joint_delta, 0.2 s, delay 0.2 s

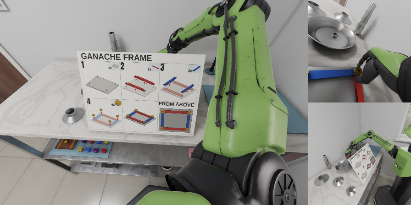R joints -48 133 71 28 124, 594 -475 40, 0 0 -100, 98 18 0, 18, tips 11 24 124, 20 69 126, 7 45 69, -10 42 62. Torso joints 555. Base. Head -38 48. Camera 112 -49 448, 53 -41 -74, -62 -79 0

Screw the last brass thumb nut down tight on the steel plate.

R500500500500500482t494517499i508484498m500500499r500500500 B500500500
